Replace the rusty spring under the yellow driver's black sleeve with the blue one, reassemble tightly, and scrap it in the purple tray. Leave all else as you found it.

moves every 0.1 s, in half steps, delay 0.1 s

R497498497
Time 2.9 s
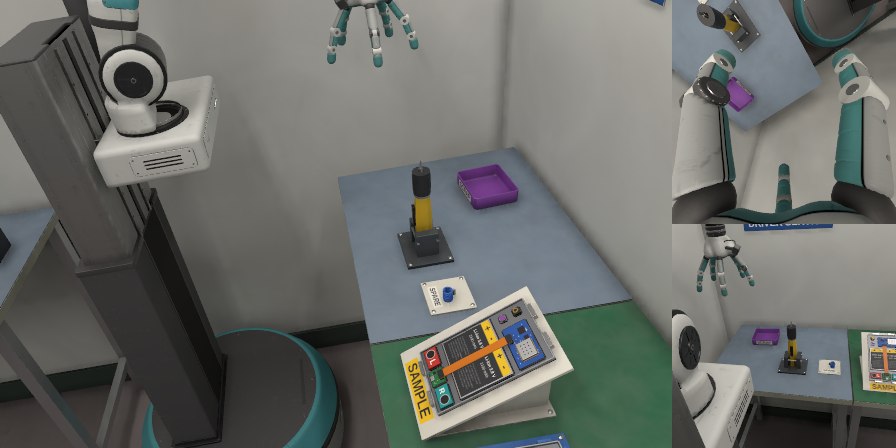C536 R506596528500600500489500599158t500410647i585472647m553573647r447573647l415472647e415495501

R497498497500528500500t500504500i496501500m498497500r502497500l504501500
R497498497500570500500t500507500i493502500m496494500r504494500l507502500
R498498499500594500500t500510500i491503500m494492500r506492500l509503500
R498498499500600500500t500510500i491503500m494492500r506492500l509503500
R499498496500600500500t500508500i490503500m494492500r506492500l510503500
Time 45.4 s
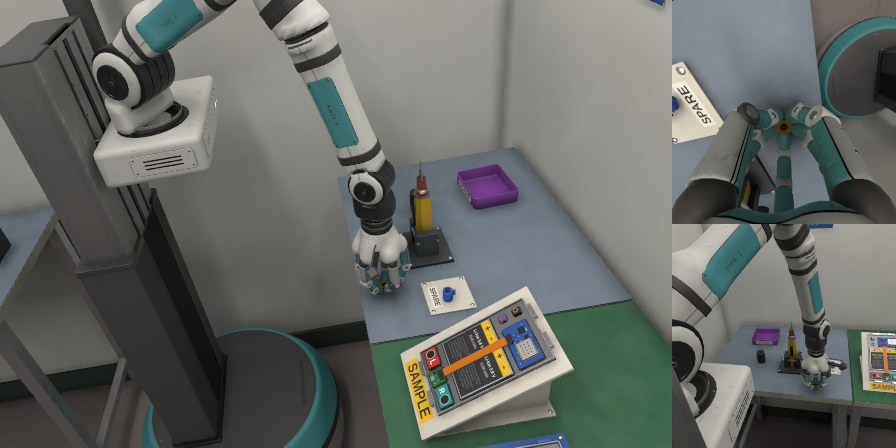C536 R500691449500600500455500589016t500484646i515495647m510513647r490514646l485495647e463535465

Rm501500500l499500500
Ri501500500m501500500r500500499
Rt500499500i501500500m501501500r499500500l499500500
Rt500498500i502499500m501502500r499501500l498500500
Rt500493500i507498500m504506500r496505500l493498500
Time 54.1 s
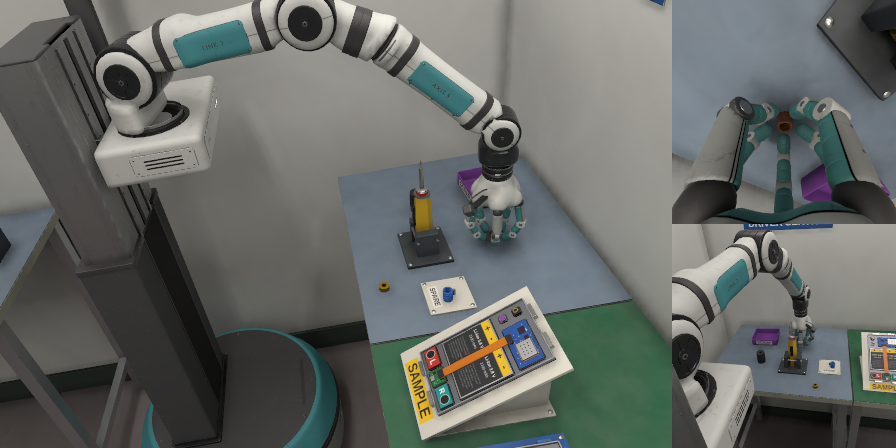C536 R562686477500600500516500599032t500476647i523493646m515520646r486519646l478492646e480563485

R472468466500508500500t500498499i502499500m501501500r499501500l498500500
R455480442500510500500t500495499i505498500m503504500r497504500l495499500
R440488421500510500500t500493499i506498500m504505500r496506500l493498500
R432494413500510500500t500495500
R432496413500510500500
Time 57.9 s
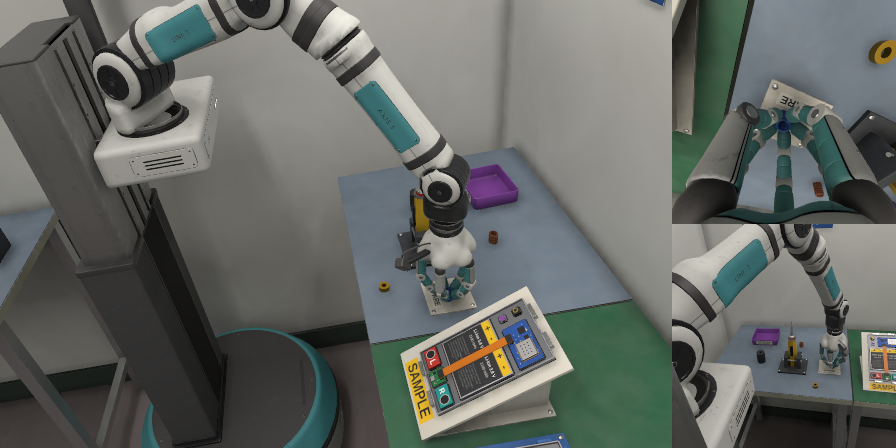C536 R530687436500600500540500592017t500483647i516495647m509513648r491513648l484495647e469547462

Rt500509495i489504493m492489492r508489492l513504492
Rt500517490i478508485m486481484r514481484l523507484
R498494501t500521485i472510478m482476477r517476478l529509478
R498472501500498500500t500521486i473509479m483476478r517477479l528508479
R498444501500494500500t500520487i474509480m484477479
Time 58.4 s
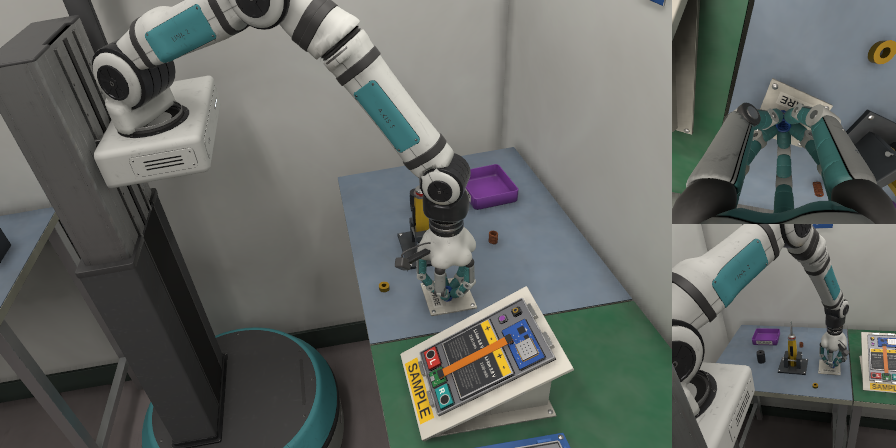C536 R530686437500600500540500592013t500484646i514495646m507511646r492511646l485496646e468546462

R497420503500492500500i475509481l528507480
R498404507500492500500
R497398511500490500500
R496398516500490500500
R496402524500490500500
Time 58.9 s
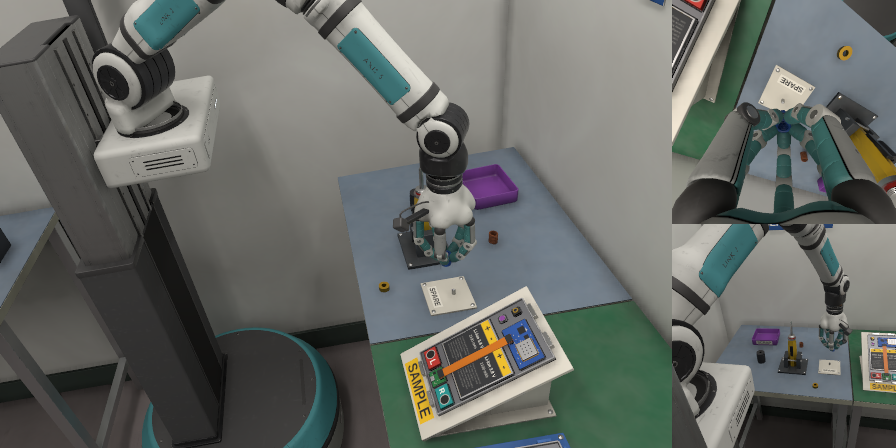C536 R529662438500600500532500595012t500484646i514495646m507511646r492511646l485496646e461531466

R494404531501490502500
R492408540501490502500
R491414550500490500500
R489426565500490500500
R487438579500490500500i475510481m485476480r516477480l528506480
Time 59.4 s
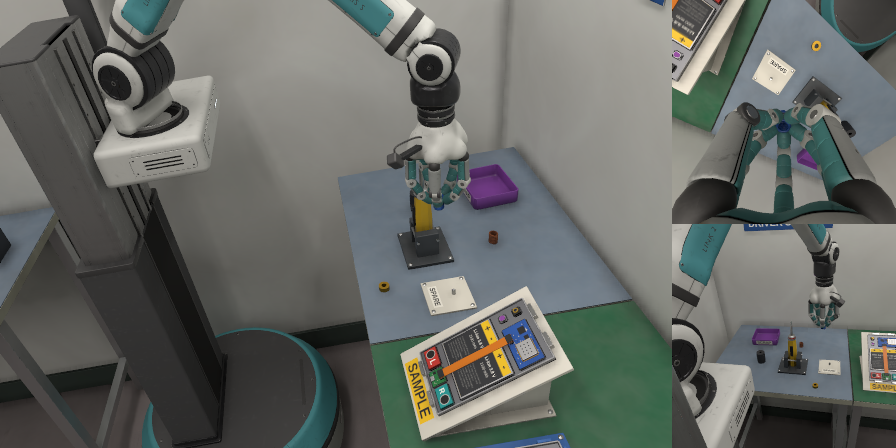C536 R528637449501600499523500597012t500484646i514495646m507511646r492511646l485496646e450516475

R485456587501490502500
R486472591502490501500
R486486583502490499500
R488494568500490500500
R492498546500490500500
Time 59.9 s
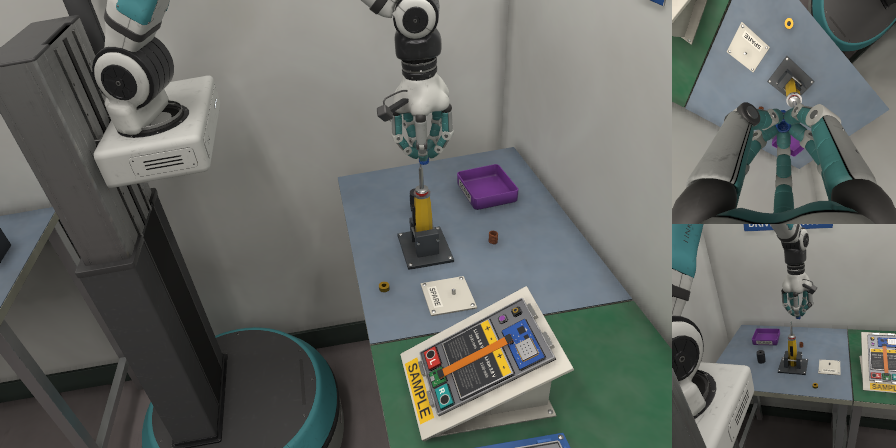C536 R525628473500600499514501599012t500484646i514495646m507511646r492511646l486495646e442507486

R494500524502490501500
R496498509502492499500
R499498502502496499500
R498498501500498500500
hold
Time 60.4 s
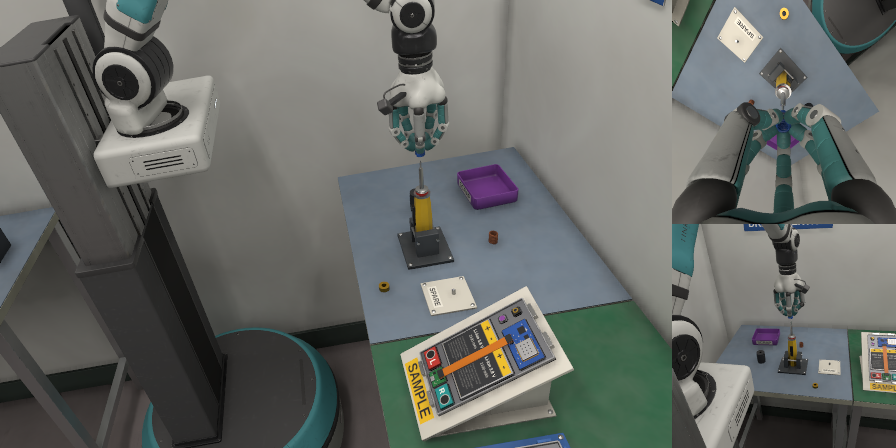C536 R524629478500600500507500600012t500484646i514495646m507511646r492511646l486495646e442506488

R498498499i475510481m486476480l528505480
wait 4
R497498497
hold
hold
hold
R499516498
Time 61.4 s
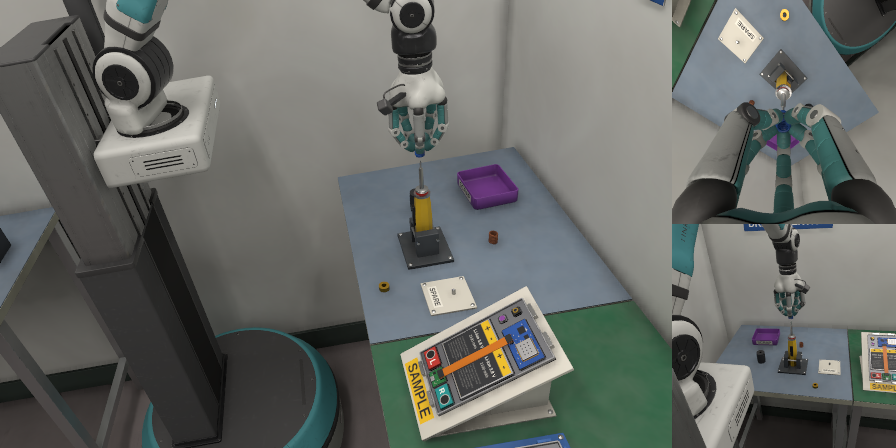C536 R524629478500600500506500600012t500484646i514495646m508511646r492511646l486495646e441506488

R499532498
R499538498
R498538499
R496534499
R498528499m487475480l529505479
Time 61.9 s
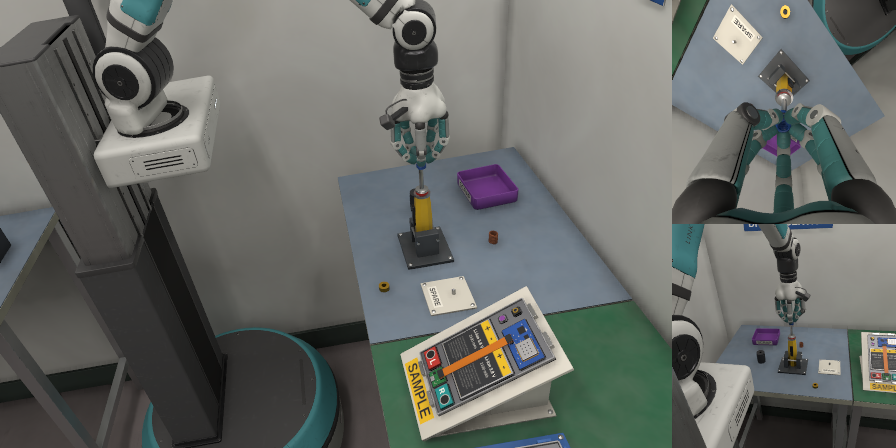C536 R524637478500600500506500600012t500484646i514495646m508511646r492511646l486495646e446509488

R498524499
R498522499
R498522501
R498522501
R498518499
